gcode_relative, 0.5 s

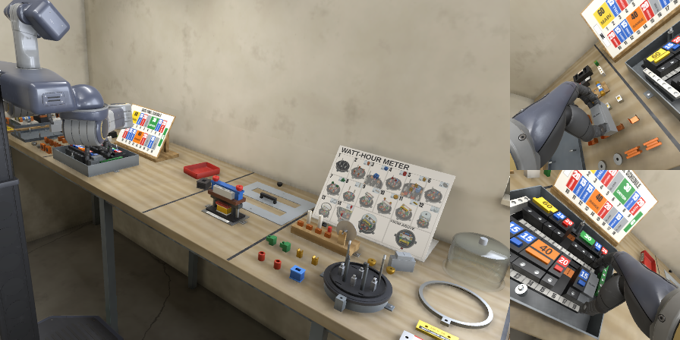R 397 299 69, 0 1 -100, 100 2 0, 80, tips 15 -1 125, 24 94 126, 7 94 126, -10 40 62, -22 39 57. L 417 697 144, 0 0 -100, -100 1 0, 39, tips 15 -17 124, 24 -71 125, 6 -71 125, -10 -43 56, -22 -42 51. Base. Camera -463 -1237 658, 75 56 -34, 62 -78 9

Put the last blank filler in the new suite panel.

T1 G91 G1 X-0.1 Y-0.3 Z19.2 A0.0 B0.0 C0.0 S80.3
T1 M100 (thumb) 0.5 1.7 0.1
T1 M100 (ring) 0.4 -0.3 2.9
T1 M100 (little) -0.4 -0.3 1.2
T2 G91 G1 X0.0 Y0.0 Z0.0 A0.0 B0.0 C0.0 S23.6
